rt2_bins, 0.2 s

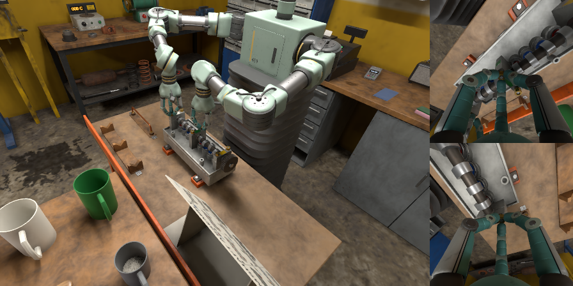R 445 -196 182, 0 0 -100, 58 -81 0, 10, tips 0 -12 148, 12 7 147, -12 7 147. L 391 -32 182, 0 0 -100, 21 98 0, 11, tips 0 13 147, 12 -7 147, -12 -7 148. Base. Camera 885 609 780, -50 -57 -65, -77 63 5

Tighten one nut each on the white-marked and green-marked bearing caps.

0 128 128 128 128 128 126 255 128 130 126 125 127 126 130 127 126 128 128 129 128 128 126 255 128 126 126 124 130 125 132 129 125 128 128 128
